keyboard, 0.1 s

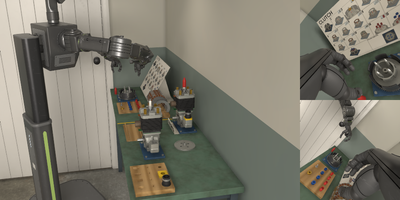R -80 465 1786, -8 95 29, -25 -31 92, 30, tips 13 18 104, 20 61 105, 5 61 105, -8 33 56, -18 33 50. L -258 563 2226, 0 100 0, -82 0 -57, 34, tips 13 -16 105, 20 -63 105, 5 -63 105, -8 -34 55, -18 -32 50. Base. Camera 776, -1 34 94, 100 2 0

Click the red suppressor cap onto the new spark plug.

L> x1 B 2 13 0.9
